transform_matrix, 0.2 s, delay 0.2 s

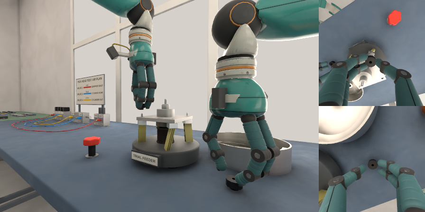R 437 -90 35, 2 0 -100, -82 -57 -1, 26, tips 0 -22 145, 12 21 146, -12 21 146. L 551 95 146, 0 -1 -100, 84 54 0, 15, tips 0 16 145, 12 -17 146, -12 -16 146. Base. Camera 188 9 144, 99 10 -2, 10 -99 0
right matrix: 0.567 -0.824 0.016 0.437 -0.824 -0.567 0.001 -0.090 0.008 -0.014 -1.000 0.035; gripper: 0.026; thumb: 0.000 -0.022 0.145; index: 0.012 0.021 0.146; middle: -0.012 0.021 0.146
left matrix: -0.544 0.839 0.002 0.551 0.839 0.544 -0.005 0.095 -0.005 -0.001 -1.000 0.146; gripper: 0.015; thumb: 0.000 0.016 0.145; index: 0.012 -0.017 0.146; middle: -0.012 -0.016 0.146
base: 0.000 0.000 0.000

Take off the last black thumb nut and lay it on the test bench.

right matrix: 0.186 -0.982 0.016 0.473 -0.983 -0.186 -0.005 -0.120 0.008 -0.015 -1.000 0.108; gripper: 0.054; thumb: 0.000 -0.035 0.145; index: 0.012 0.035 0.146; middle: -0.012 0.034 0.146
left matrix: -0.544 0.839 0.002 0.594 0.839 0.544 -0.006 0.145 -0.006 -0.001 -1.000 0.132; gripper: 0.000; thumb: 0.000 0.005 0.141; index: 0.012 -0.009 0.143; middle: -0.012 -0.008 0.143
